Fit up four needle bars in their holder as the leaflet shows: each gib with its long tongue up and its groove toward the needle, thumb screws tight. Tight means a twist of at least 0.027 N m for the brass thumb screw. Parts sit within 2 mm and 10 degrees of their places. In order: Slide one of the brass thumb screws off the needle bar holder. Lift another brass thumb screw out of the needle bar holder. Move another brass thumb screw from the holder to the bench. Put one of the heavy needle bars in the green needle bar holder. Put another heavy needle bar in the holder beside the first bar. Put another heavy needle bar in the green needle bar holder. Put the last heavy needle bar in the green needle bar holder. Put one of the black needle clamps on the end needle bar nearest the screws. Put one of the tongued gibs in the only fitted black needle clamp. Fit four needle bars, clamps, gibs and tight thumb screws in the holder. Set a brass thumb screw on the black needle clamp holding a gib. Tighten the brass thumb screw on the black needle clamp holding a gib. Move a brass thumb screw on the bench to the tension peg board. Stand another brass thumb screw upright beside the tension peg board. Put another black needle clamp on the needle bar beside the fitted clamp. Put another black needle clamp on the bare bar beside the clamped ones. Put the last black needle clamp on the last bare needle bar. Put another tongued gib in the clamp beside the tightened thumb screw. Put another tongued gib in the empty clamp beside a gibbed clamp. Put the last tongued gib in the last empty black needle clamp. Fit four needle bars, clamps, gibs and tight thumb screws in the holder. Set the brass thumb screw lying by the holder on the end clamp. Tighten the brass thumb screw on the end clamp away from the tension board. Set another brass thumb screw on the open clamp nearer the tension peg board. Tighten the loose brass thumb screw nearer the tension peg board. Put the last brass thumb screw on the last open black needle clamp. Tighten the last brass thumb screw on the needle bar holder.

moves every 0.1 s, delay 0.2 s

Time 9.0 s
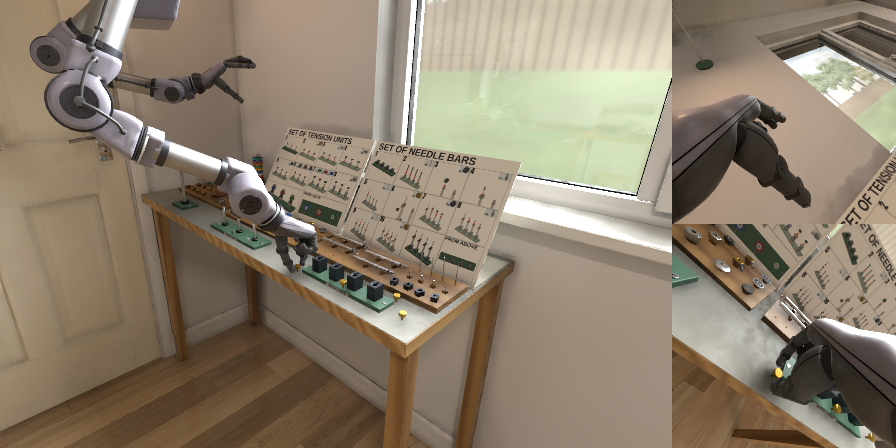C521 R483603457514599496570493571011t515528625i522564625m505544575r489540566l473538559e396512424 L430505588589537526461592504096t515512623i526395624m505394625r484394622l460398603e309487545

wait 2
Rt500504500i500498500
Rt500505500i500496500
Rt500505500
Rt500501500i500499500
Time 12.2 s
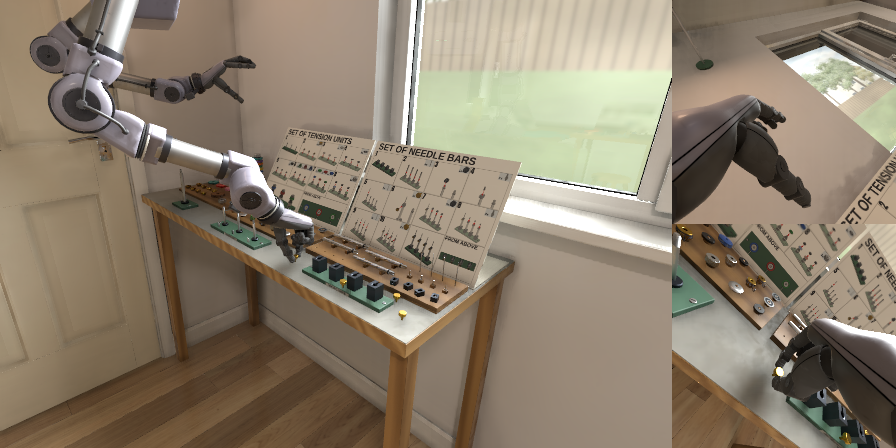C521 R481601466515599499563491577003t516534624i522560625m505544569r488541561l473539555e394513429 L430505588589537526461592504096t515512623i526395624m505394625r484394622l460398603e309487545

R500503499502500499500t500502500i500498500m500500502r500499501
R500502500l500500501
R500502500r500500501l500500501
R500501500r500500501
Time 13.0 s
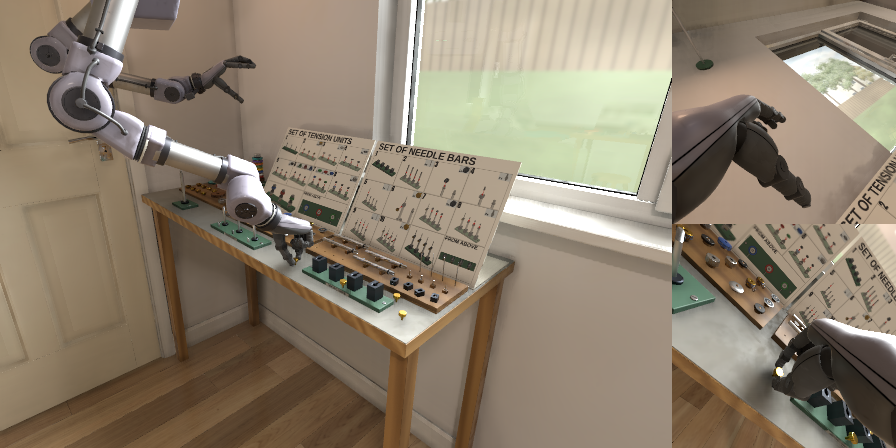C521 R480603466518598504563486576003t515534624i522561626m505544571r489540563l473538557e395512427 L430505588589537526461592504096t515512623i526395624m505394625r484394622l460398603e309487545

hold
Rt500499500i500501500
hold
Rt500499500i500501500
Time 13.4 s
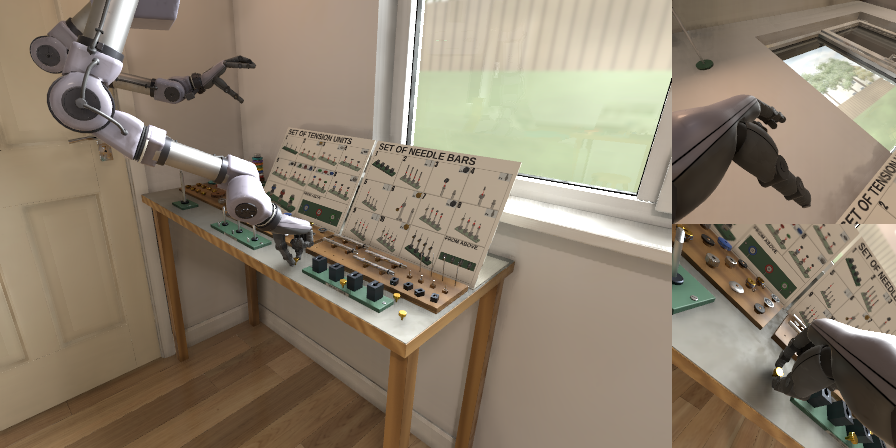C521 R480603466518598504563486576004t515533625i522561626m505544571r489540563l473538557e395512427 L430505588589537526461592504096t515512623i526395624m505394625r484394622l460398603e309487545

Rt500498500i500501500
Rt500497500i500503500
Ri500502500m500500502r500500501l500500501
Rr500500502l500500502
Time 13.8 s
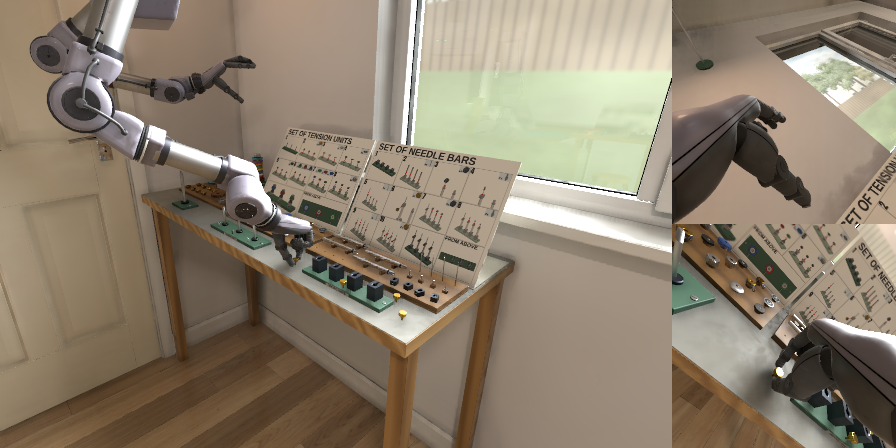C521 R480603466518598504563486576006t515532625i522562626m505544571r489540563l473538557e395512427 L430505588589537526461592504096t515512623i526395624m505394625r484394622l460398603e309487545

Rm500500502
Rm500500502r500500502
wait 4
R500499500
R500497500
R500494500
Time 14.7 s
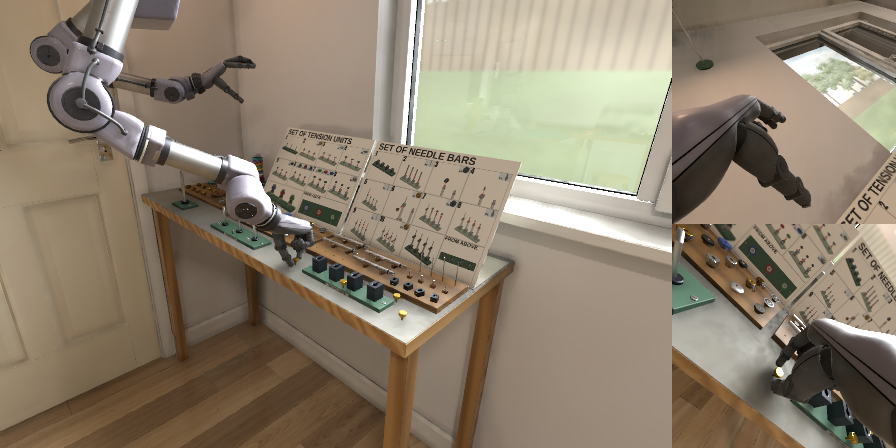C521 R480603466518598504563486576009t515530625i522564626m505544574r489540566l473538559e395512427 L430505588589537526461592504096t515512623i526395624m505394625r484394622l460398603e309487545

R500492500
R499490500
R499489500
R500490500
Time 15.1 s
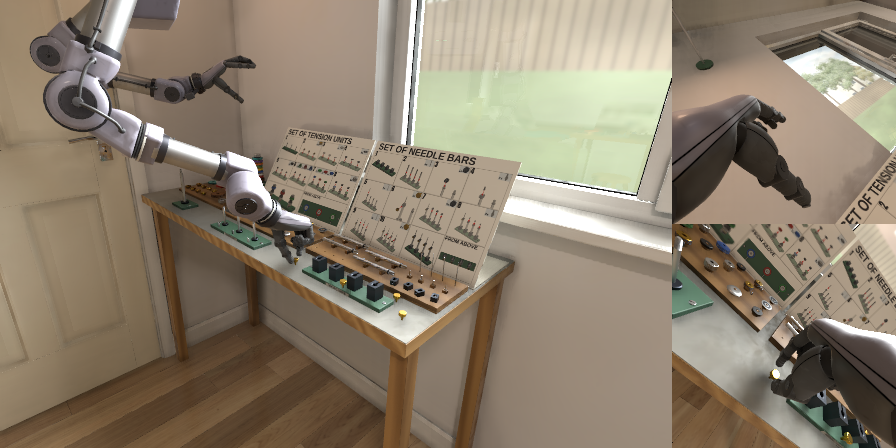C521 R480601466518598504563486576009t515530625i522564626m505544574r489540566l473538559e394512426 L430505588589537526461592504096t515512623i526395624m505394625r484394622l460398603e309487545

R500491500
R500494500
R500496500
hold
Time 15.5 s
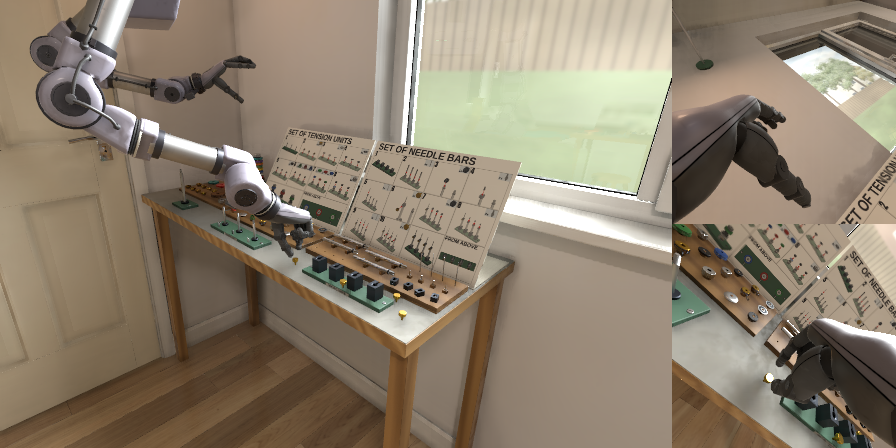C521 R480597466518598504563486576009t515530625i522564626m505544574r489540566l473538559e392511425 L430505588589537526461592504096t515512623i526395624m505394625r484394622l460398603e309487545

R500499500
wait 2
R504495497500499501500t500499500
R509490492i500501500
R518485482499497502500t500499500
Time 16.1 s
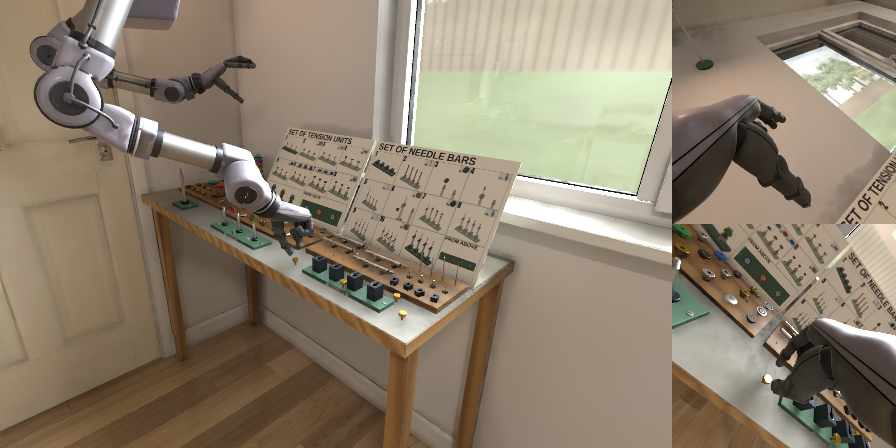C521 R480596466518598504563486576009t515530625i522564626m505544574r489540566l473538559e391510425 L430505588589537526461592504096t515512623i526395624m505394625r484394622l460398603e309487545

R525483473499495504500
R537484463499494505500
R543489458499494506500
R544498456499493507500
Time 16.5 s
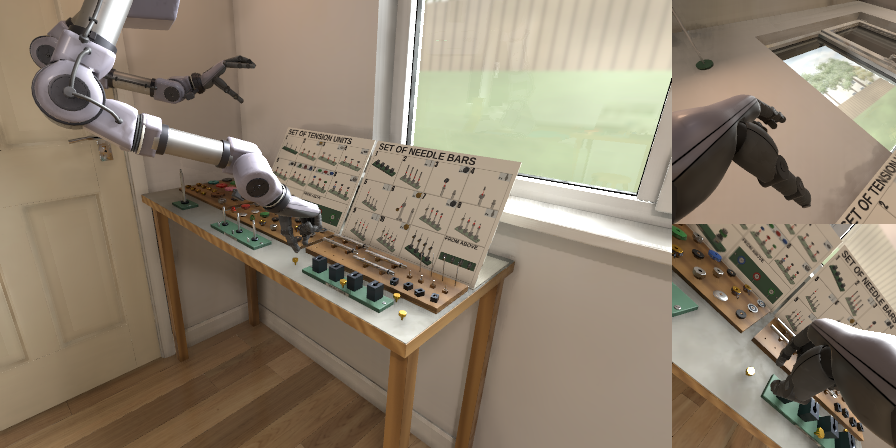C521 R486590459514599503560489579010t515529625i522565626m505544574r489540566l473538559e399508414 L430505588589537526461592504096t515512623i526395624m505394625r484394622l460398603e308487545

R541507460499493506500
R532513469499495505500
R523515478500496504500
R512514488
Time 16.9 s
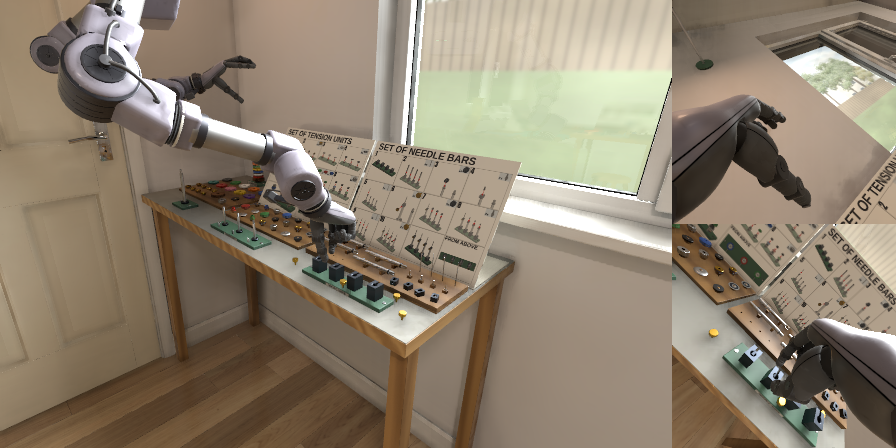C521 R503589441505600503553495585010t515529625i522565626m505544574r489540566l473538559e423502397 L430505588589537526461592504096t515512623i526395624m505394625r484394622l460398603e308487545

R506511494499499501500
R500507499
hold
R500500500500500500500
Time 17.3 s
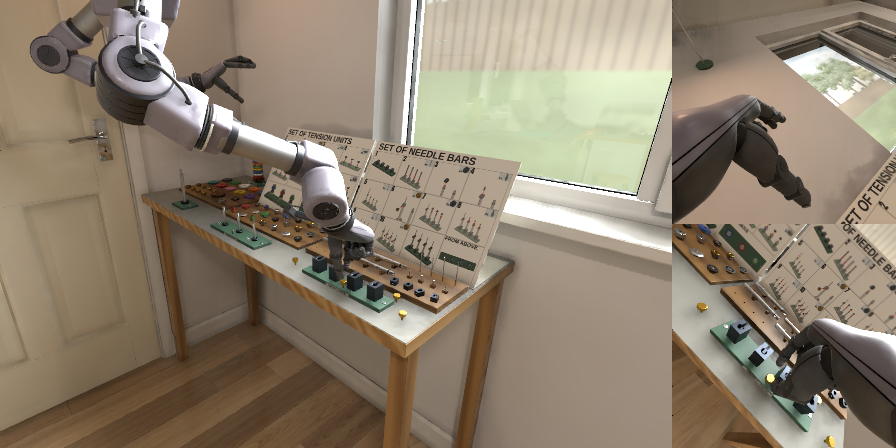C521 R510595435501600503550497587010t515529625i522565626m505544574r489540566l473538559e432503399 L430505588589537526461592504096t515512623i526395624m505394625r484394622l460398603e309487545

R500500500
hold
hold
hold
R500503500
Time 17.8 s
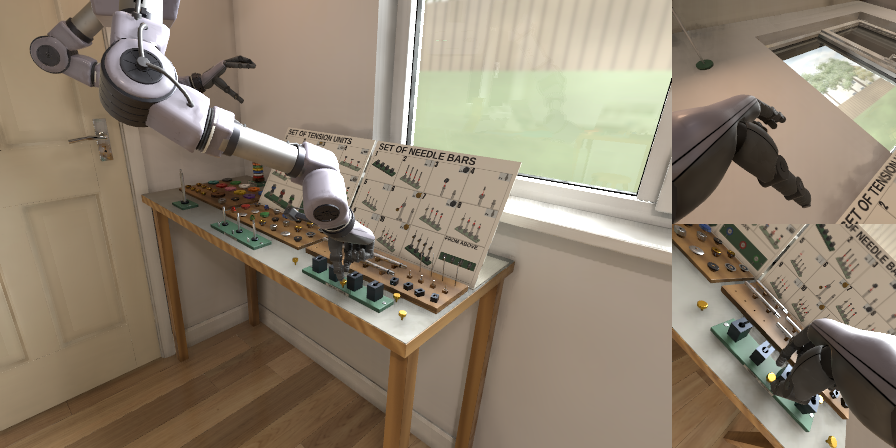C521 R510595435501600503550497587010t515529625i522565626m505544574r489540566l473538559e433504400 L430505588589537526461592504096t515512623i526395624m505394625r484394622l460398603e309487545

R500506500
R500508500
R500509501
R500509501
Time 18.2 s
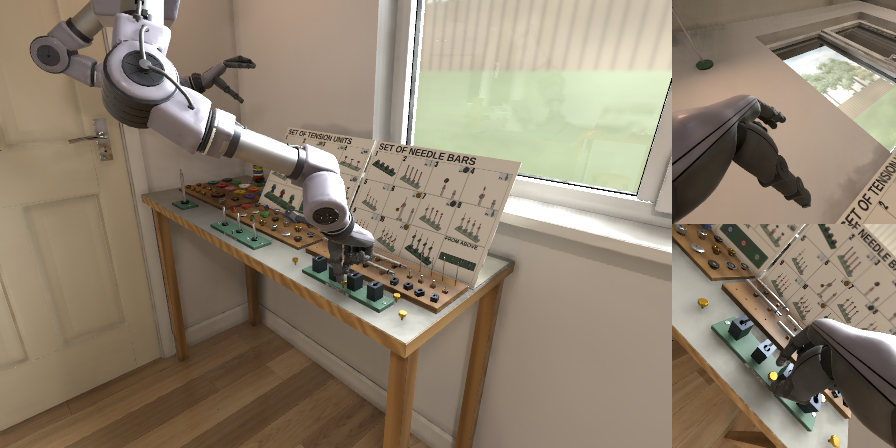C521 R510597435501600503550497587010t515529625i522565626m505544574r489540566l473538559e433504401 L430505588589537526461592504096t515512623i526395624m505394625r484394622l460398603e309487545

R500507500
R500505499
R500503500
R500502500
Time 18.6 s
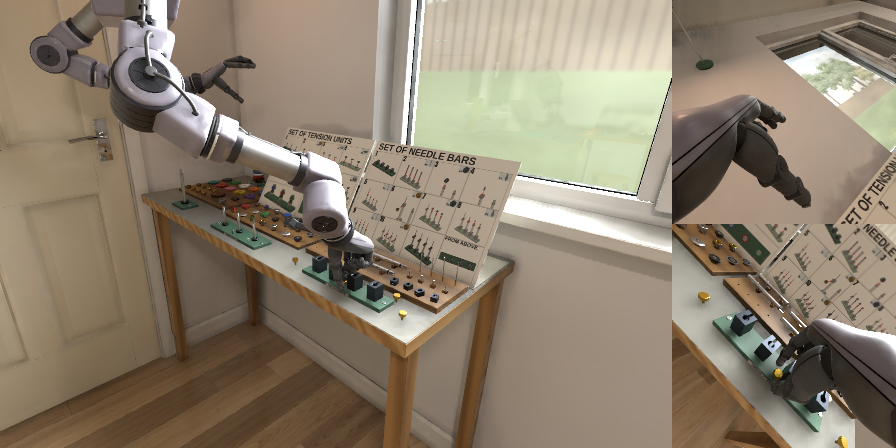C521 R510600435501600503550497587010t515529625i522565626m505544574r489540566l473538559e434506403 L430505588589537526461592504096t515512623i526395624m505394625r484394622l460398603e309487545

R500501500
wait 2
Rt500505500i499495500
Rt501504499i500496499
Rt500506498i499494498m500500497r500500498l500500499
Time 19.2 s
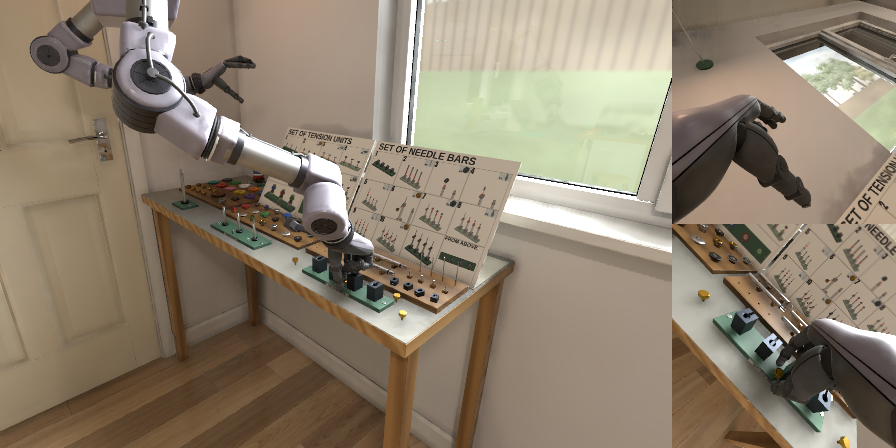C521 R510601435501600503550497587010t515529625i522565626m505544574r489540566l473538559e434507404 L430505588589537526461592504096t515512623i526395624m505394625r484394622l460398603e309487545

Rt500502500i500497500m500499500r500499500l500500501
Rt500502500i500497500m500499500l500499500
Rt501503500i500496499m500500498r500500498l500500498
Rt501505499i500495499m500500497
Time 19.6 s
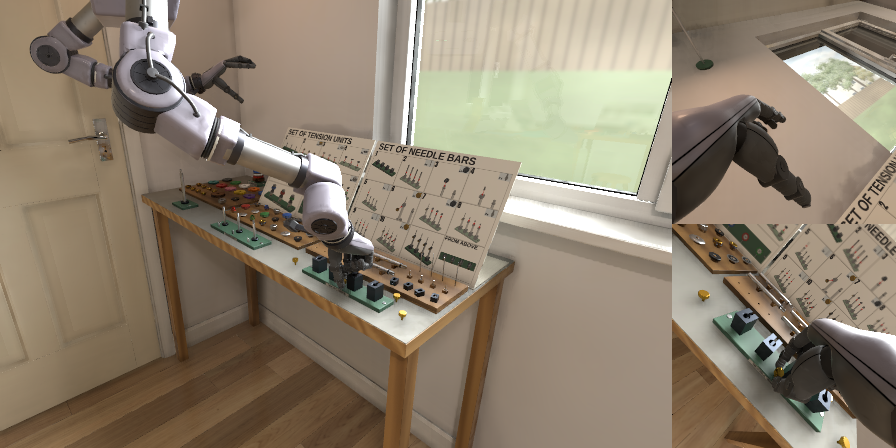C521 R510601435501600503550497587004t515533624i522560625m505544573r489540565l473538559e434507404 L430505588589537526461592504096t515512623i526395624m505394625r484394622l460398603e309487545

Rm500500497r500500497
Rm500500497r500501498l500501498
Rt501504499r500501498
Rt501503500i500497499l500500499
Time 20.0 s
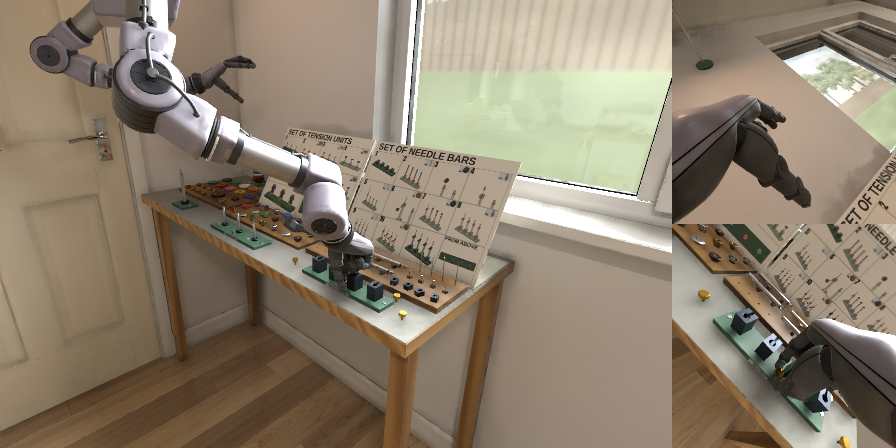C521 R510601435501600503550497587002t515534624i521559626m505543571r489540563l473538557e434507404 L430505588589537526461592504096t515512623i526395624m505394625r484394622l460398603e309487545

R500499500t500502500i500498499m500500501
R500497500t500501499i500499499m500500502r500500501l500499501
R499492501t500501499r500499502l500500502
R498484502m500500502l500500502
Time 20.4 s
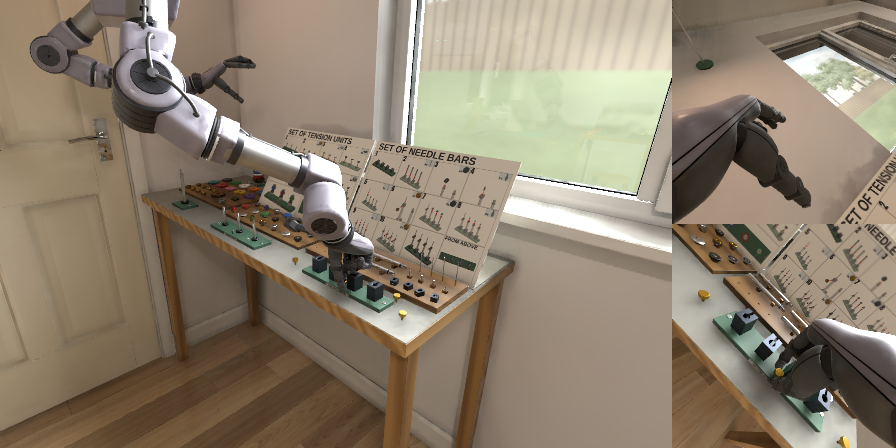C521 R510601435501600503550497587003t515533625i521559626m505543569r489541561l473538555e434506404 L430505588589537526461592504096t515512623i526395624m505394625r484394622l460398603e309487545

R495475507t501504499i500497499
R489467514500501500500t501505499i500496499m500500499l500500499
R482466524500502500500r500501499
R474468533500504500500m500500498r500501498l500500498
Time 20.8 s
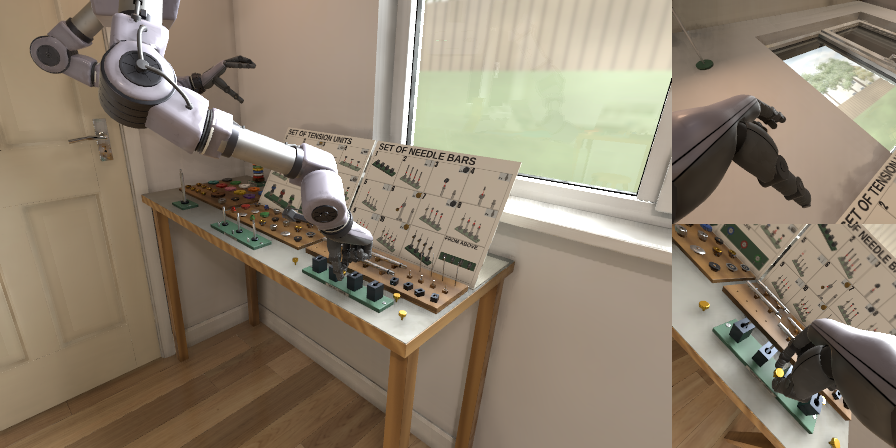C521 R509594436501600503550497587003t515533624i522559625m505543571r489540563l473538558e431504399 L430505588589537526461592504096t515512623i526395624m505394625r484394622l460398603e309487545

R469476541501505500500
R464486547501506500500m500500499
R464499548500506500500
R464510547500506500500
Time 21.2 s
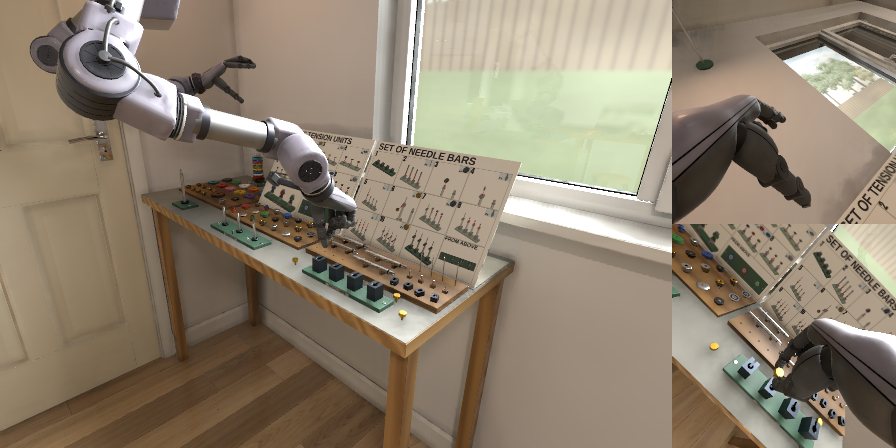C521 R499581449501600502554497584002t515534624i522559625m505543569r489541562l473538556e418502398 L430505588589537526461592504096t515512623i526395624m505394625r484394622l460398603e309487545

R467521543500506501500
R472532537500505501500
R479536528500503500500
R486535519
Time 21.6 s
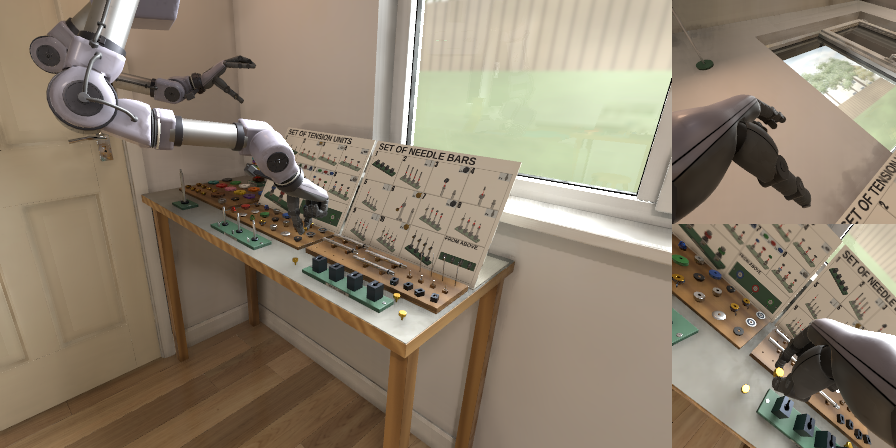C521 R485585468501600502561497579002t515534624i522559625m505543569r489541561l473538555e399512421 L430505588589537526461592504096t515512623i526395624m505394625r484394622l460398603e309487545

R492528510500501500500
R497518504
R498509501
hold
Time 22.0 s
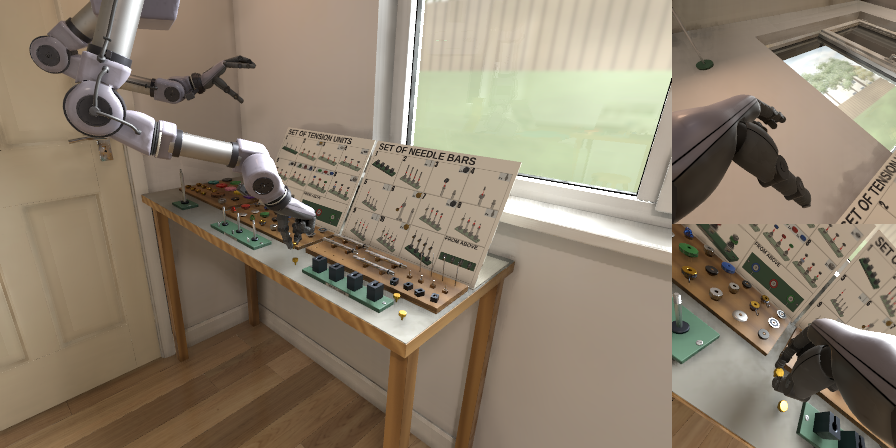C521 R478599477501600502564497577002t515534624i522559625m505543569r489541561l473538555e395515437 L430505588589537526461592504096t515512623i526395624m505394625r484394622l460398603e309487545

R500501500
hold
hold
R500501499501500499500t501503499
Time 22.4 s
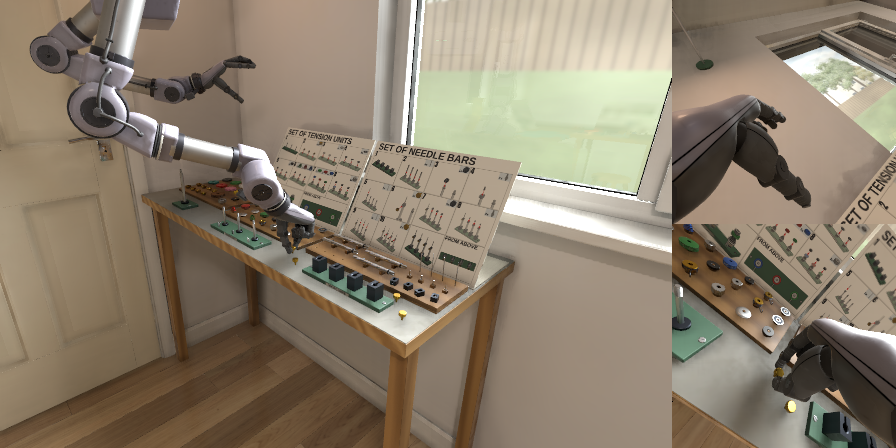C521 R478601478501600503564497577002t515534624i522559625m505543569r489541561l473538555e395515437 L430505588589537526461592504096t515512623i526395624m505394625r484394622l460398603e309487545

R500502499502500498500i500497499
R499504499502500498500t501502500
R499504499502500498500m500500501r500500501l500500501
R500504500
R500503500501500499500i500498500m500500502
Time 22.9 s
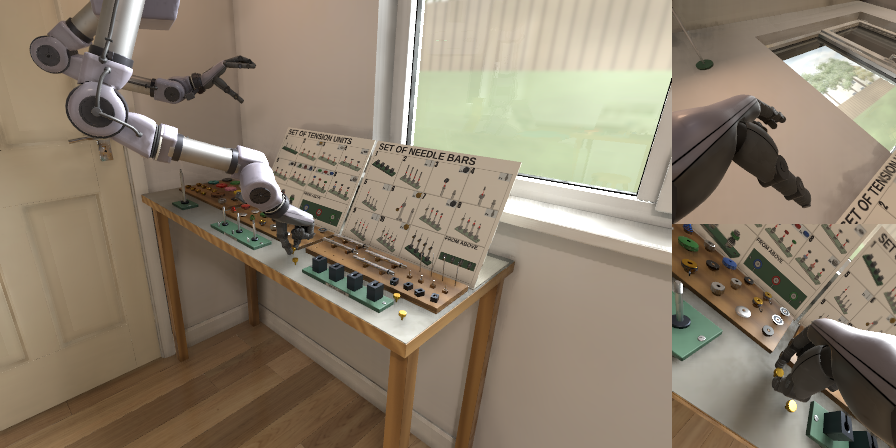C521 R478602478503600504564495577003t515533624i522559625m505543569r489541561l473538555e395515436 L430505588589537526461592504096t515512623i526395624m505394625r484394622l460398603e309487545

R500502501t500502499r500500501l500500501
hold
R500501500
Ri500498499m500500501r500499501
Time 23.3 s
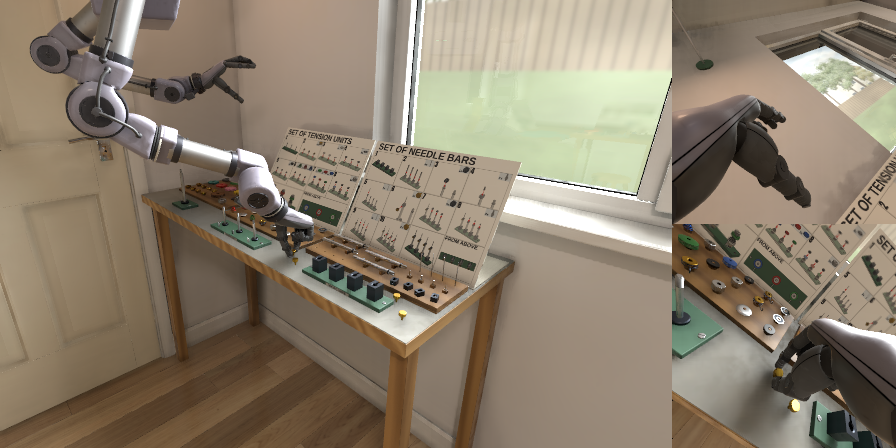C521 R478603478505600506564492577003t515533625i522560626m505543571r489541562l473538556e396515436 L430505588589537526461592504096t515512623i526395624m505394625r484394622l460398603e309487545

hold
hold
Rt501501500i500499500
Rt500501500
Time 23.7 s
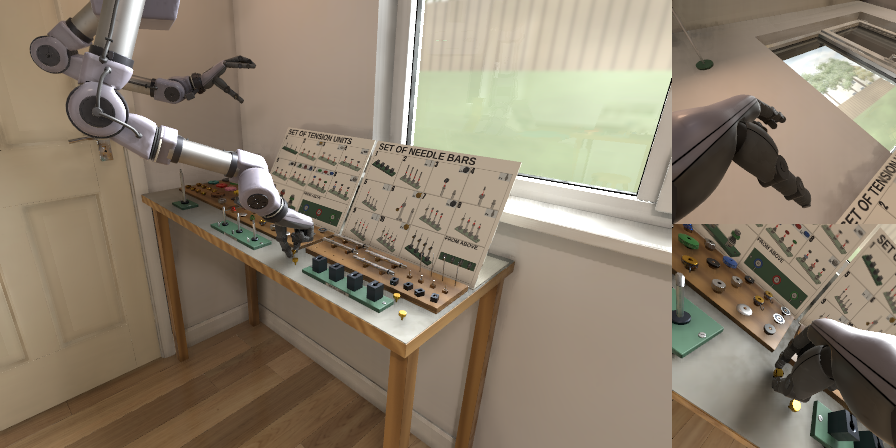C521 R478604478505600506564492577003t515533624i522559626m505543572r489540564l473538557e396515436 L430505588589537526461592504096t515512623i526395624m505394625r484394622l460398603e309487545

Rt500499500i500501500
hold
Rt500499500i500501500
Rt500498500i500501500
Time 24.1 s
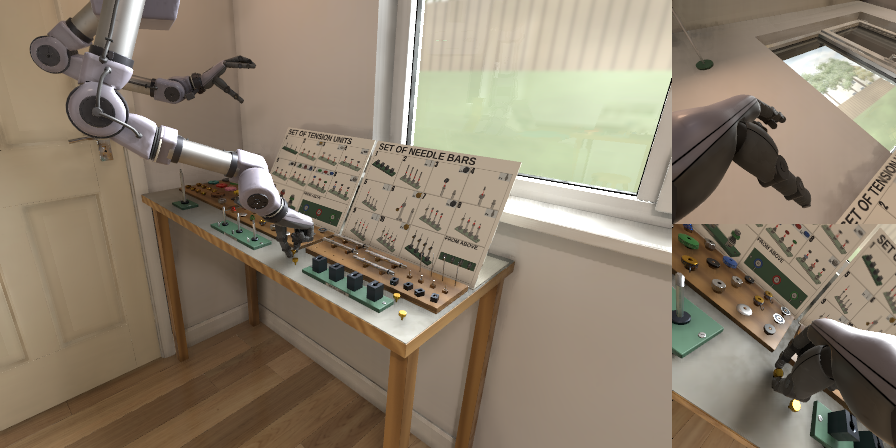C521 R478604478505600506564492577004t515532624i522560626m505543572r489540564l473538557e396515436 L430505588589537526461592504096t515512623i526395624m505394625r484394622l460398603e309487545

Rt500497500i500502500
Rt500498500i500503500m500500501r500500501l500500501
Rm500500502l500500502
Rr500500502
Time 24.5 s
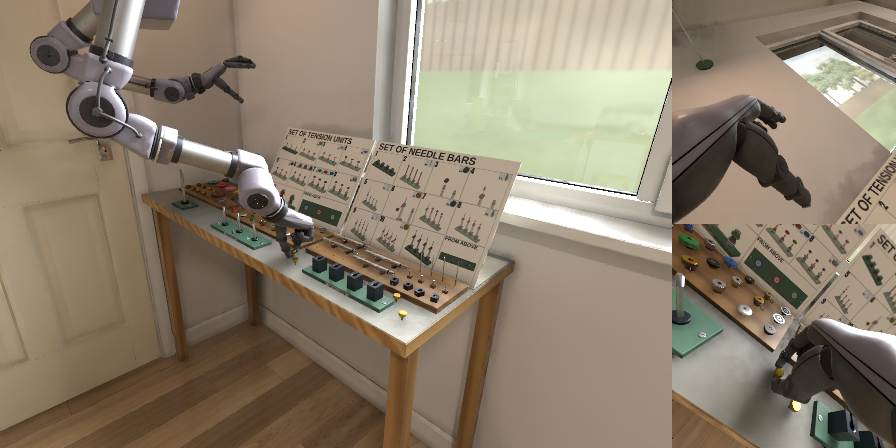C521 R478604478505600506564492577007t515530624i522561626m505543572r489540564l473538557e396515436 L430505588589537526461592504096t515512623i526395624m505394625r484394622l460398603e309487545

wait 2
Rl500499501
Rm500500501
hold
R500498500
R500497500
R500495500
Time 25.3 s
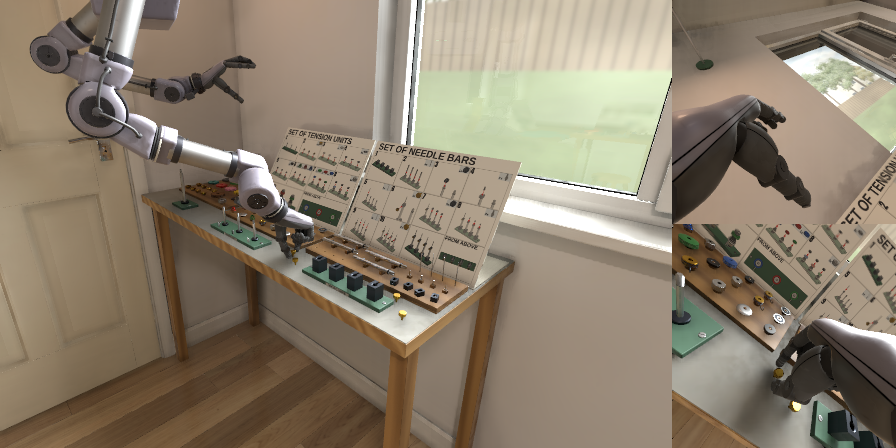C521 R478604478505600506564492577009t515529624i522564626m505543574r489540566l473537560e396515436 L430505588589537526461592504096t515512623i526395624m505394625r484394622l460398603e309487545

R500492500
R500490500
R499489500
R500490500
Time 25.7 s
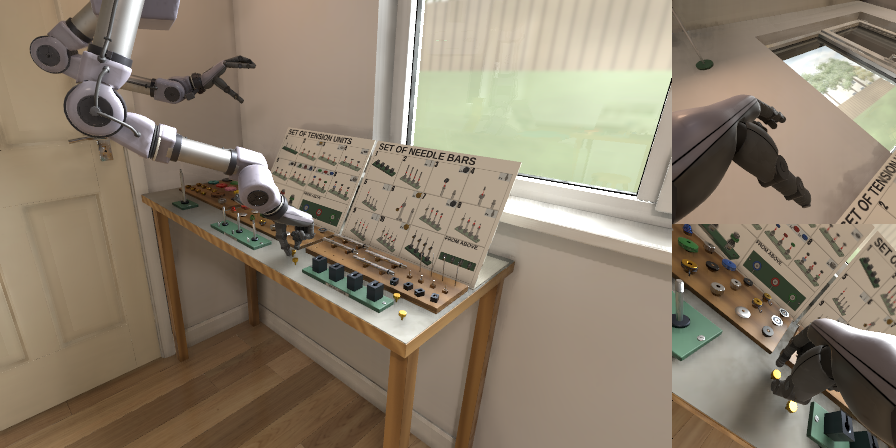C521 R478601478505600506564492577009t515529624i522564626m505543574r489540566l473537560e395515436 L430505588589537526461592504096t515512623i526395624m505394625r484394622l460398603e309487545

R500491500
R500494500
R500496500
hold
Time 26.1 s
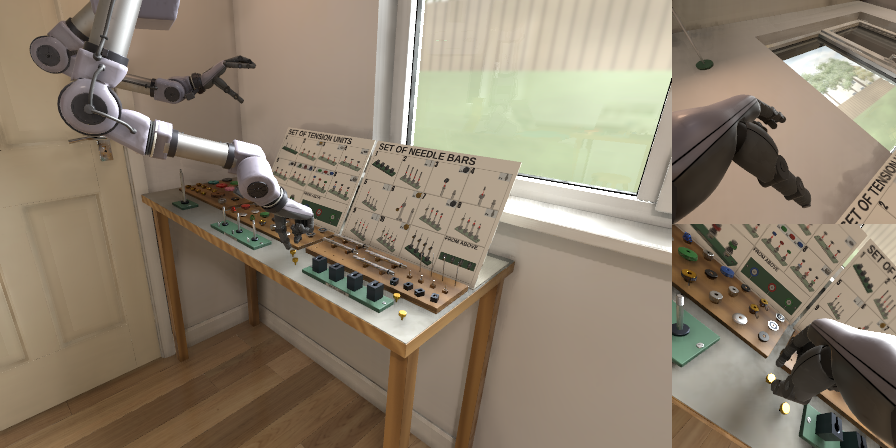C521 R478597478505600506564492577009t515529624i522564626m505543574r489540566l473537560e393514435 L430505588589537526461592504096t515512623i526395624m505394625r484394622l460398603e309487545

hold
hold
R499496499
R497491496
R491488491
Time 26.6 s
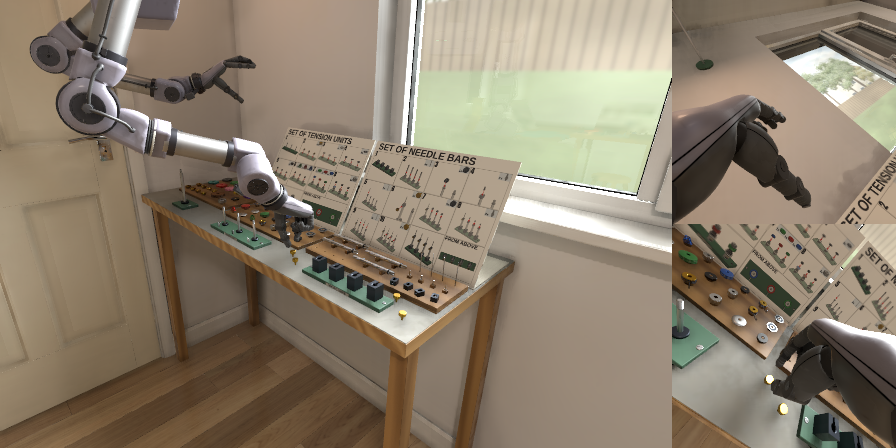C521 R478596478505600506564492577009t515529624i522564626m505543574r489540566l473537560e393514435 L430505588589537526461592504096t515512623i526395624m505394625r484394622l460398603e309487545

R486488485
R478489477
R473491472
R472494472
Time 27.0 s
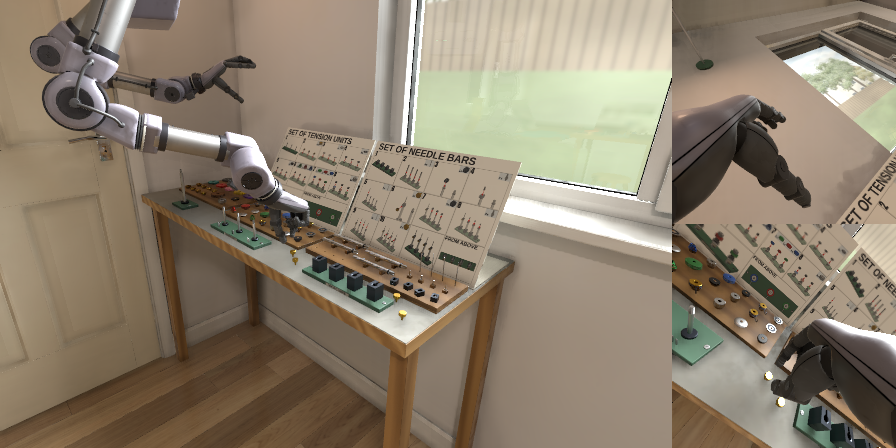C521 R475592474505600506564492577009t515529624i522564626m505543575r489540566l473537560e389511431 L430505588589537526461592504096t515512623i526395624m505394625r484394622l460398603e309487545

R475497475
R482498481
R488499487
R495499494
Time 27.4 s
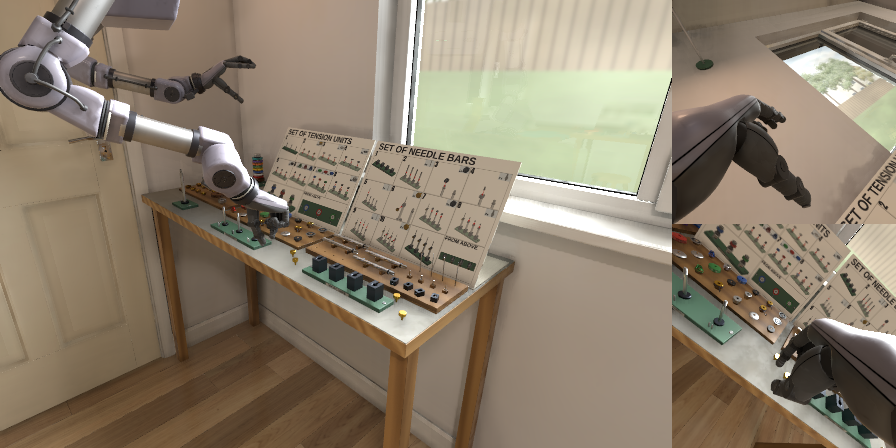C521 R463589463505600506564492577009t515529624i522564626m505543575r489540566l473537560e381502419 L430505588589537526461592504096t515512623i526395624m505394625r484394622l460398603e308487545

R498500498
hold
hold
B499500501
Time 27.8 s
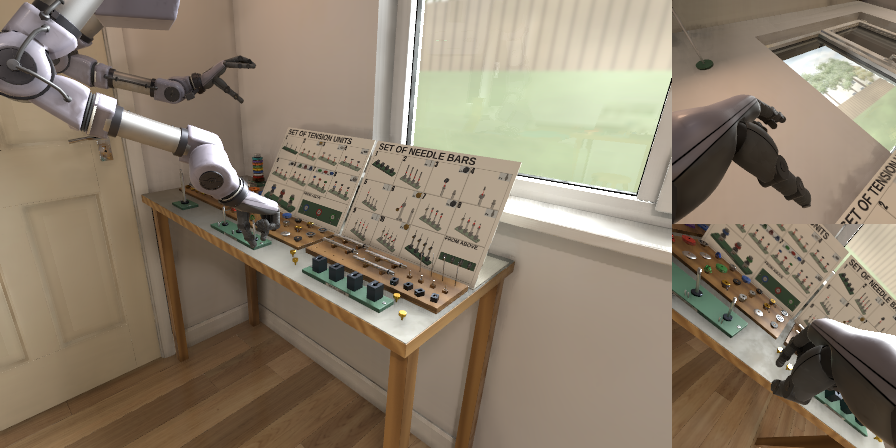C521 R460588460505600506564492577009t515529624i522564626m505543575r489540566l473537560e380499415 L430505588589537526461592504096t515512623i526395624m505394625r484394622l460398603e309487545

B496499507
B491498518
B484497531
B478496543
B472495555
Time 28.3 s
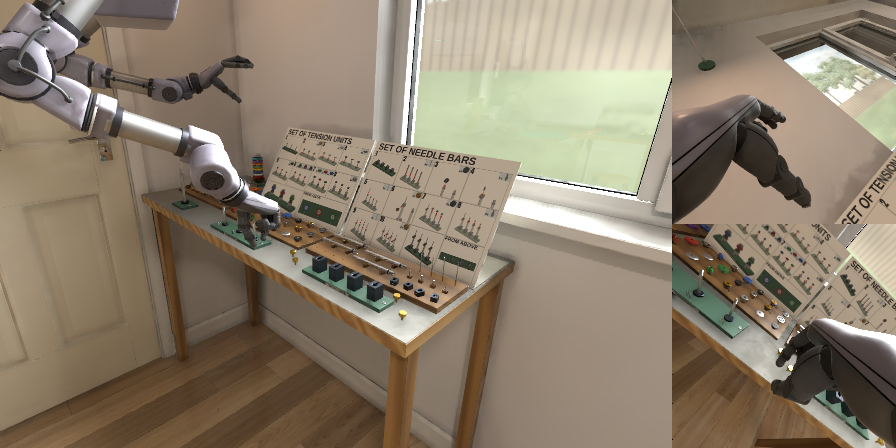C521 R460589461505600506562492578009t515529624i522564626m505543575r489540566l473537560e380499414 L427505588589537528461592503096t515512623i526395624m505394625r484394622l460398603e306487542

B468493565
B464492572
B462491577
B460491580
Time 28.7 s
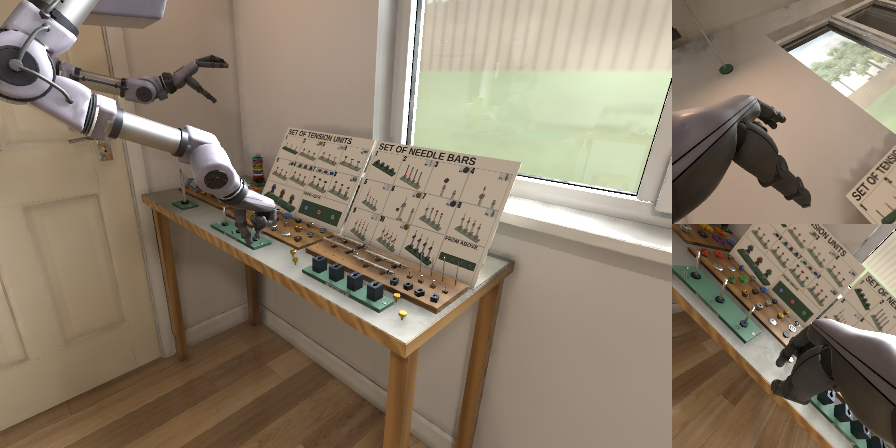C521 R456589464504600507550492586009t515529624i522564626m505543575r489540566l473537560e384499406 L405505585583537541461592497096t515512623i526395624m505394625r484394622l460398603e292487522

B461491580
B461491579
B464492573
B467493566
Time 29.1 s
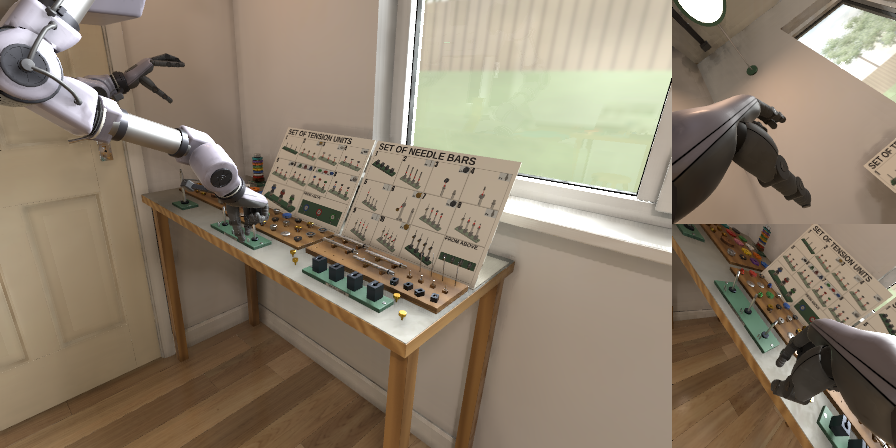C521 R449589469502600507529492595009t515529624i522564626m505543575r489540566l473537560e393499396 L372505575572537559462592488096t515512623i526395624m505394625r484394622l460398603e276487488

B471494558
B476495548
B482496537
B489498523
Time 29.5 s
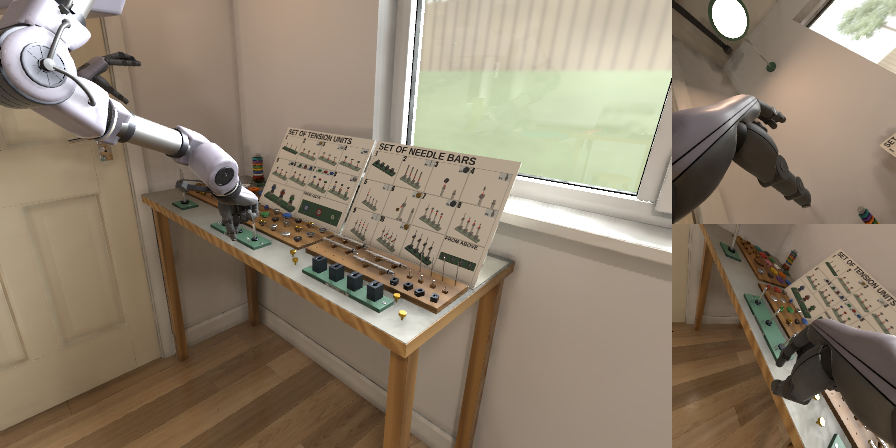C521 R443589471501600507510492599009t515529624i522564626m505543575r489540566l473537560e402499389 L346505560559537572465592481096t515512623i526395624m505394625r484394622l460398603e270487456

B495499511
hold
hold
hold
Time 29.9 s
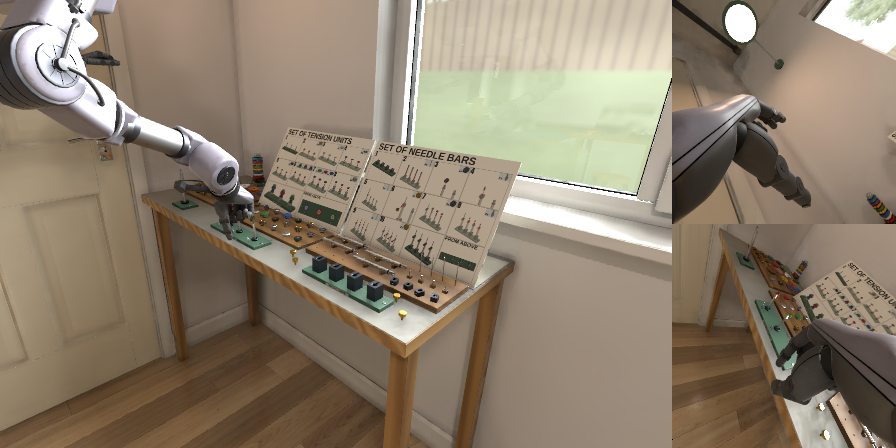C521 R441589472500600508502492600009t515529624i522564626m505543575r489540566l473537560e406499387 L337505553553537576467592478096t515512623i526395624m505394625r484394622l460398603e269487443

hold
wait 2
R500504500e500504500 L500504500e500504500
R500512500e500512500 L500512500e500512500
R500520500e500520500 L500520500e501520500
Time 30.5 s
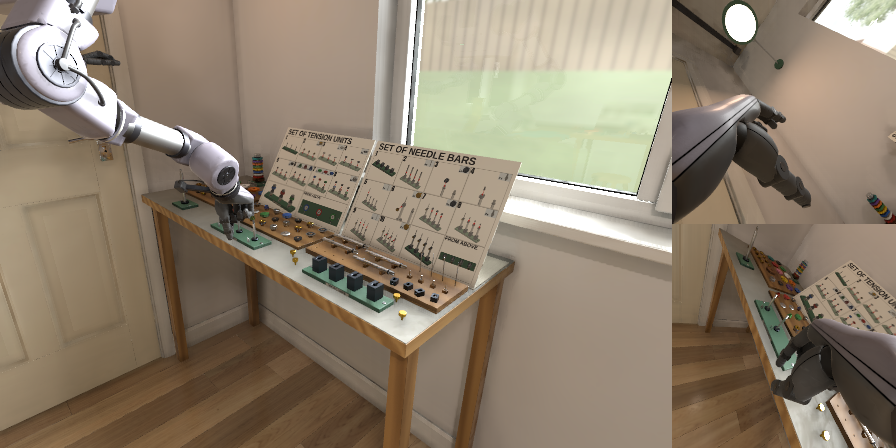C521 R441589472500600508502492600009t515529624i522564626m505543575r489540566l473537560e406499387 L337505553553537576467592478096t515512623i526395624m505394625r484394622l460398603e269487443

R500526500e500524501 L500526500e502524500
R500528500e500525502 L500528500e503525500
R500524500e500523501 L500524500e502523500
R500520500e500521500 L500521500e500521500
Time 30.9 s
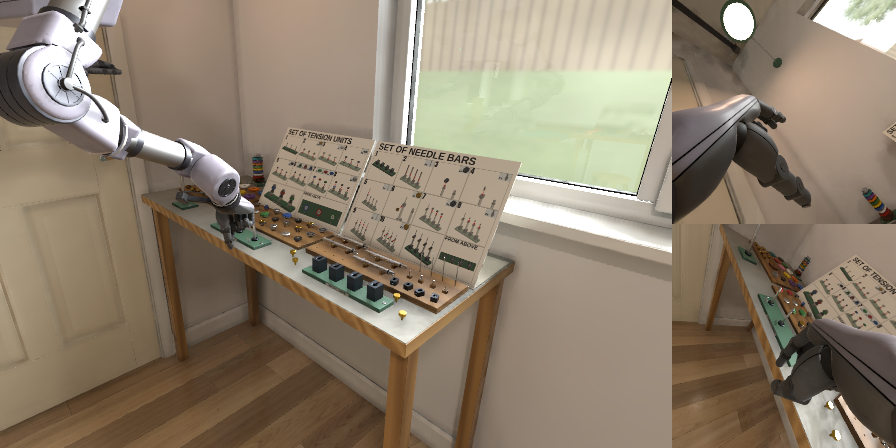C521 R441596472500600508502492600009t515529624i522564626m505543575r489540566l473537560e406506387 L337512553553537576467592478096t515512623i526395624m505394625r484394622l460398603e270494443

R500520500e500521499 L500520500e499521500
R500516500e500519497 L500516500e497519500
R500508500e500512497 L500508500e497511500
hold
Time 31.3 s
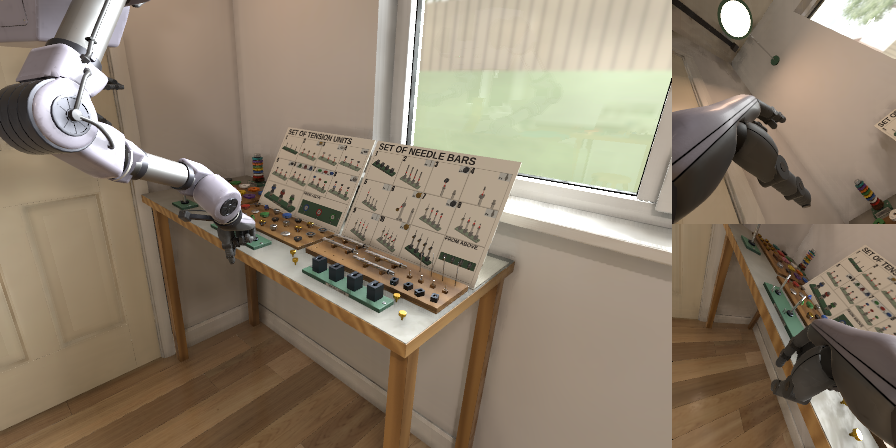C521 R441606472500600508502492600009t515529624i522564626m505543575r489540566l473537560e406515387 L337522553553537576467592478096t515512623i526395624m505394625r484394622l460398603e270503443

R500500500
hold
hold
R504496503t500499500i500501500
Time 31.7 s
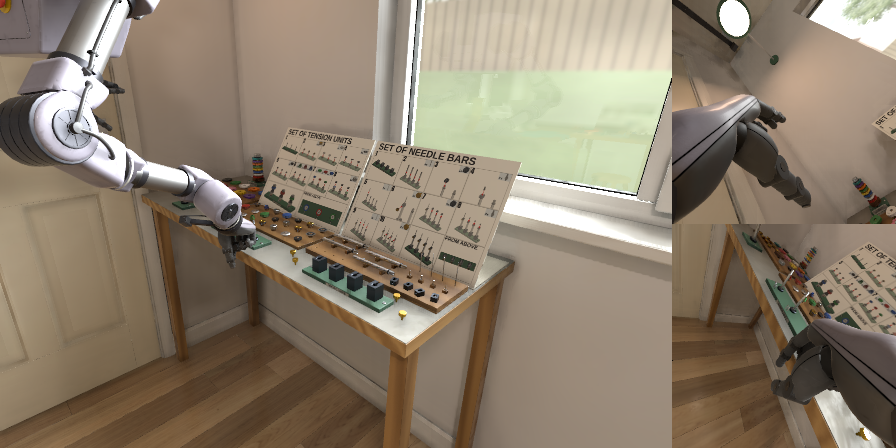C521 R441608472500600508502492600009t515529624i522564626m505543575r489540566l473537560e406518386 L337524553553537576467592478096t515512623i526395624m505394625r484394622l460398603e269506443

R510491507
R521485511500500499500
R531481511500500498500
R543478508500500497500
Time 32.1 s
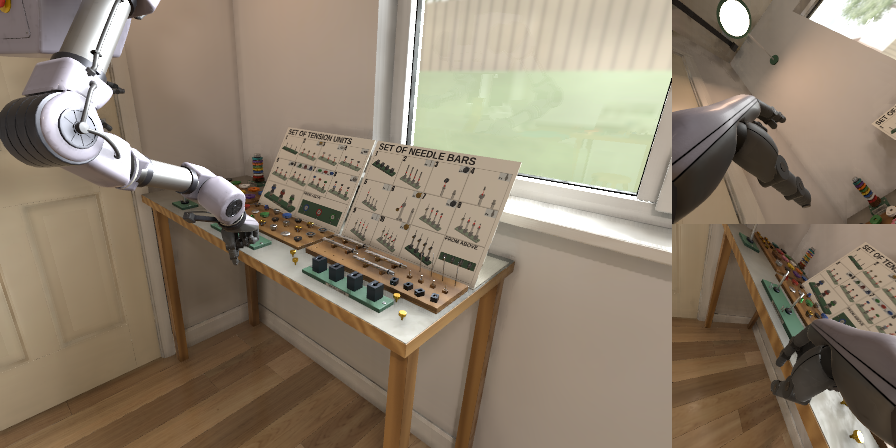C521 R444605474500600508502492600010t515529624i522564626m505543575r489540566l473537560e408518386 L337524553553537576467592478096t515512623i526395624m505394625r484394622l460398603e269506443

R550478504501500496500
R553482497501500495500
R553486491500500495500
R551491486500500496500
